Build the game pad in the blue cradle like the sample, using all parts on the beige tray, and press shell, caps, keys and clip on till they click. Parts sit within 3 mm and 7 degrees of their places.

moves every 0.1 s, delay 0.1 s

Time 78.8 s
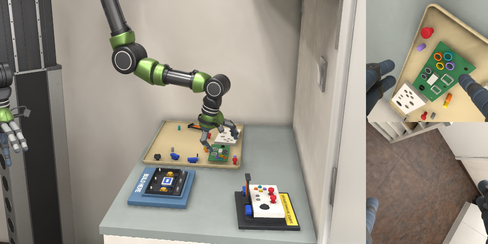C518 R376628570536582455552442437126t500425646i512574647m488574647e310570650 L537652657534589529409539487084t500551646i512450647m488451647e455576673

L502509530485525527500
L501510526483523524500
L496513519484517520500
L491514514488512516500
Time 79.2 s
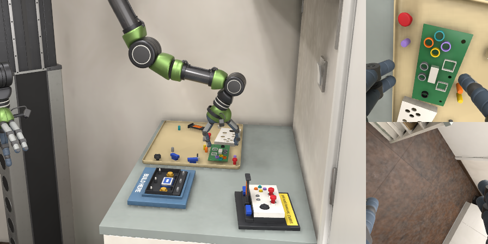C518 R377628570536582455552442437126t500425646i512574647m488574647e310570650 L537656666510599506401509510084t500551646i512450647m488451647e469571676

L490510508494506510500
hold
hold
L498500500500500500500
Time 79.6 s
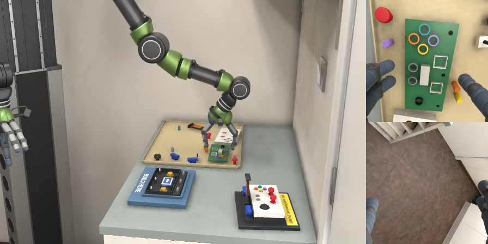C518 R377628570536582455552442437126t500425646i512574647m488574647e310570650 L535659668501600500401501515084t500551646i512450647m488451647e473568677

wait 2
L499499500
hold
L499500500
L499504500
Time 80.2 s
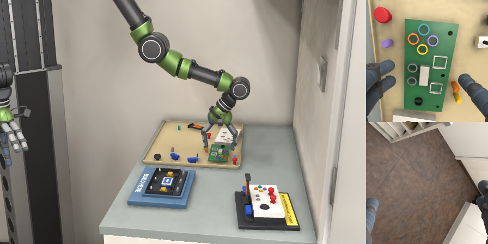C518 R377628570536582455552442437126t500425646i512574647m488574647e310570650 L535659668501600500401501515084t500551646i512450647m488451647e474568677

L499510500
L499514500
L500515500
L499512500
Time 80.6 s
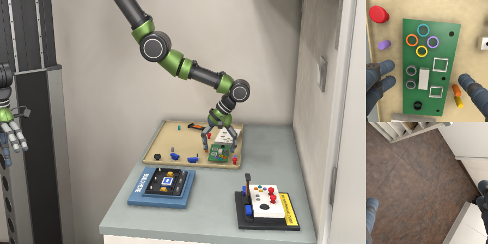C518 R376628570536582455552442437126t500425646i512574647m488574647e310570650 L535663667501600500401501515084t500551646i512450647m488451647e477566676

L499509500
L498506500
L499504500
hold
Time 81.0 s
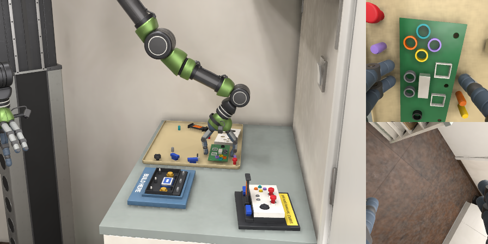C518 R377628570536582455552442437126t500425646i512574647m488574647e310570651 L535666667501600500401501515084t500551646i512450647m488451647e480564676

hold
Lm500499500
hold
Lt500500499
Lm500498499
Lt500496500i500504500m500504500
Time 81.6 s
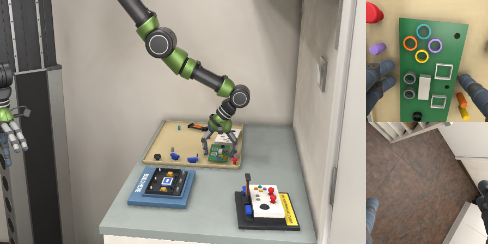C518 R376628570536582455552442437126t500425646i512574647m488574647e310570650 L535667667501600500401501515084t500551645i512450647m488450647e480564676

Lt500495500
Lt500494500i500505500m500505500
Lt500495500i500505500m500505500
Lt500495500i500505500m500505500
Li500505500m500504500
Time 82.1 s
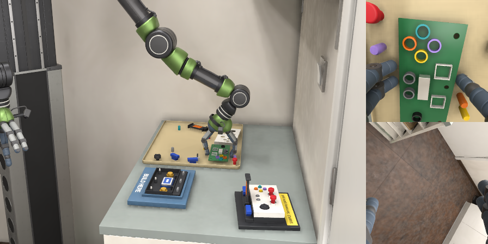C518 R376628570536582455552442437126t500425646i512574647m488574647e310570650 L535667667501600500401501515074t500546645i512454647m488455647e480564676

Lt500499500i500501500m500501500
Lt500487499i500509500m500510500
Lt500475496i500518498m500519498
Lt500469493i500523497m500524496
L498494501t500475495i500520497m500522497
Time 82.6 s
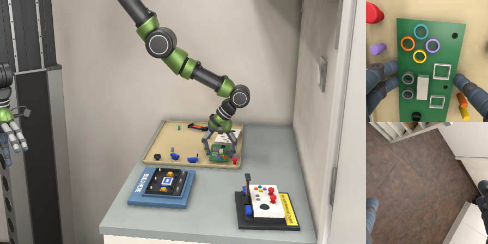C518 R376628570536582455552442437126t500425646i512574647m488574647e310570650 L535667667501600500401501515069t500542645i512456647m488456647e480564676

L498482501t500479497i500518498m500519498
L502471498499500498500t500483498i500515499m500516499
L509466494499500494500t500486499i500513499m500514499
L516464484498499489500t500488499i500511499m500512499
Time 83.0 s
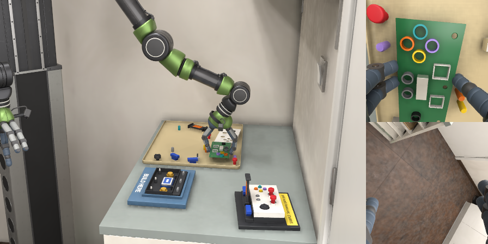C518 R377628570536582455552442437126t500425646i512574647m488574647e310570650 L536661667502600500401502515069t500542645i512456647m488456647e473568677

L521462471497499485500t500488499m500513499
L520462457496498484500t500488499m500512499
L512465446496498485500
L501469438495498488500
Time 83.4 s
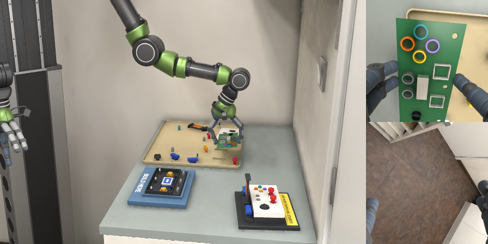C518 R376628570536582455552442437126t500425646i512574647m488574647e310570650 L543648656519598496403519513069t500542645i512456646m488457647e467572674

L490474434495497492500t500487499m500513499
L481479433494497496500
L472484434494497499500
L465489437495498501500
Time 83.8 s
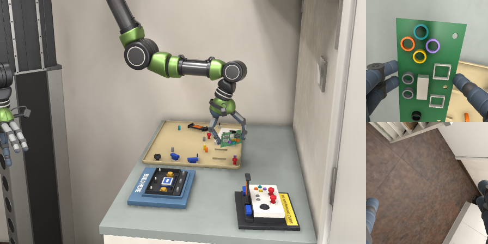C518 R376628570536582455552442437126t500425646i512574647m488574647e310570650 L540640633528596492404528508069t500543645i512457646m488457647e461574669

L459492439496498503500
L453497444497499504500
L448500448498500506500
L443504454499501507500
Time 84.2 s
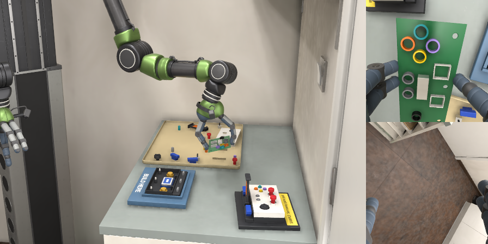C518 R376628570536582455552442437126t500425646i512574647m488574647e310570650 L525638613525596489403525505069t500543645i512457646m488457647e455575664

L439508459501501509500
L437514467503503510500
L436519475505504511500
L439525485507505511500
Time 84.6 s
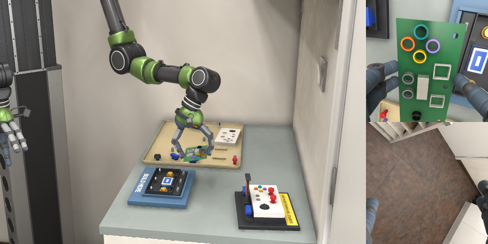C518 R376628570536582455552442437126t500425646i512574647m488574647e310570650 L504641599515598491401516508069t500543645i512457646m488457647e449576661

L445530494508506511500
L457533500507505510500
L473533502505504506500
L486527501502502503500
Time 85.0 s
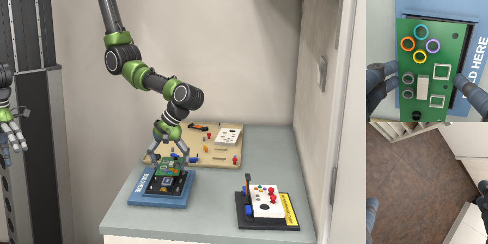C518 R376628570536582455552442437126t500425646i512574647m488574647e310570650 L486652597502600499401502514069t500543645i512457646m488457647e447575658

hold
L498506501
hold
hold
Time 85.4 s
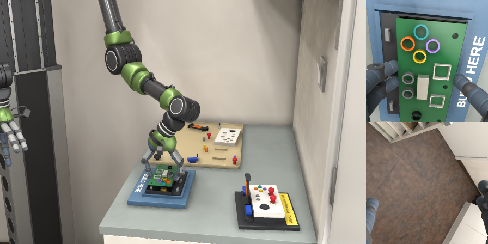C518 R376628570536582455552442437126t500425646i512574647m488574647e310570651 L484657597501600500401501516069t500543645i512457646m488457647e448575657

hold
hold
L499500500502501500500
L499501499503501500500
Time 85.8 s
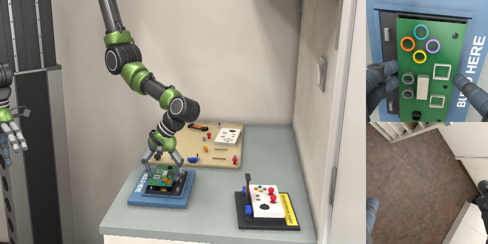C518 R376628570536582455552442437126t500425646i512574647m488574647e310570651 L484657597501600501401501516069t500543645i512457646m488457647e448575657

L499502499
L499503500
L499503501
L499502501
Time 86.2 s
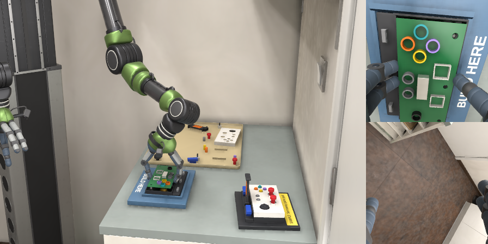C518 R376628570536582455552442437126t500425646i512574647m488574647e310570651 L484659597501600503401500517069t500543645i512457646m488457647e449574656

L500501501
hold
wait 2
Lt500493500i500505500m500506500
Lt500499500i500500501m500500501
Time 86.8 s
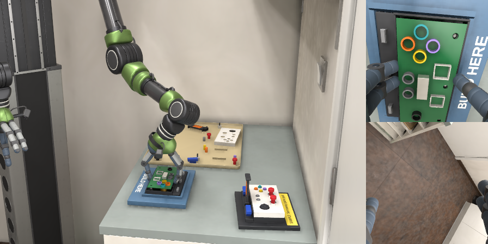C518 R376628570536582455552442437126t500425646i512574647m488574647e310570651 L484659597501600503401501517069t500543645i512457646m488457647e449574655

Lt500501500i500498500m500498500
Lt500503500i500497500m500497500
Lt500504500i500497500m500497500
Lt500503500m500498500
